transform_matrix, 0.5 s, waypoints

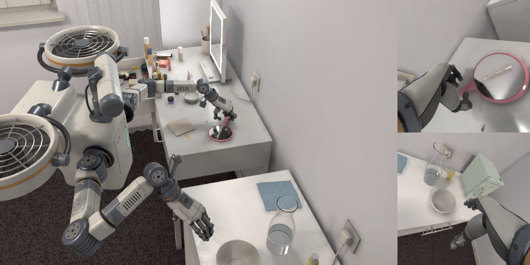R 406 -299 258, -1 0 -100, 97 -26 -1, 96, tips 15 -12 123, 21 106 124, 4 106 125, -13 107 122, -28 104 102. L 437 506 20, 4 7 -100, -100 6 -4, 20, tips 17 -22 106, 17 -71 107, 7 -44 74, -10 -40 66, -21 -39 59. Camera 539 -1013 1258, -12 75 -65, 99 14 -1
right matrix: 0.261 0.965 -0.011 0.406 0.965 -0.262 -0.002 -0.299 -0.004 -0.010 -1.000 0.258; gripper: 0.096; thumb: 0.015 -0.012 0.123; index: 0.021 0.106 0.124; middle: 0.004 0.106 0.125; ring: -0.013 0.107 0.122; little: -0.028 0.104 0.102
left matrix: -0.057 -0.997 0.043 0.437 -0.996 0.060 0.069 0.506 -0.071 -0.039 -0.997 0.020; gripper: 0.020; thumb: 0.017 -0.022 0.106; index: 0.017 -0.071 0.107; middle: 0.007 -0.044 0.074; ring: -0.010 -0.040 0.066; little: -0.021 -0.039 0.059

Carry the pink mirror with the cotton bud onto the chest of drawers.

right matrix: 0.261 0.965 -0.011 0.406 0.965 -0.261 -0.002 -0.299 -0.005 -0.010 -1.000 0.258
left matrix: -0.057 -0.997 0.045 0.437 -0.996 0.060 0.072 0.507 -0.075 -0.040 -0.996 -0.008; thumb: 0.017 -0.022 0.107; index: 0.017 -0.072 0.107; middle: 0.007 -0.044 0.073
